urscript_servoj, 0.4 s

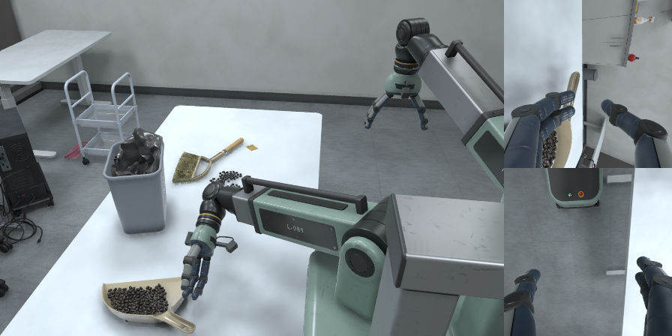R joints -28 113 180 0 -113 -62, 536 94 313, 0 0 -100, 0 100 0, 126, tips 0 -75 146, 12 74 147, -12 74 147. L joints 56 74 47 -59 -109 -63, 74 562 101, -92 7 -38, -37 3 93, 35, tips 0 27 146, 12 -25 147, -12 -25 147. Torso joints 565. Camera -549 305 832, 83 14 -53, 16 -99 -1
servoj([-0.4973, 1.9703, 0.180, -0.0009, -1.9705, -1.0738]) # right
rq_move(0) # right
set_thumb([0.000, -0.075, 0.146]) # right
set_index([0.012, 0.074, 0.147]) # right
set_middle([-0.012, 0.074, 0.147]) # right
servoj([0.9801, 1.2865, 0.047, -1.0291, -1.9059, -1.0949]) # left
rq_move(185) # left
set_thumb([0.000, 0.027, 0.146]) # left
set_index([0.012, -0.025, 0.147]) # left
set_middle([-0.012, -0.025, 0.147]) # left
set_torso([0.565])

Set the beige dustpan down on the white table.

servoj([-0.4970, 1.9781, 0.182, -0.0008, -1.9784, -1.0740]) # right
servoj([0.9802, 1.2985, 0.046, -1.0322, -1.9119, -1.1058]) # left
rq_move(184) # left
set_torso([0.553])
